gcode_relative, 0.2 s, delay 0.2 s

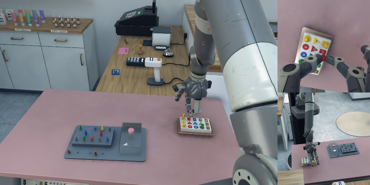R 643 -171 83, 7 -1 -100, 100 -6 7, 5, tips 0 -15 176, 30 95 176, 0 13 178, -30 95 176. Base. Camera -74 253 697, 81 -21 -55, -24 -97 1

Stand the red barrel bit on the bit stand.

G91 G1 X0.3 Y0.0 Z-7.0 A0.0 B0.0 C0.0 S0.0
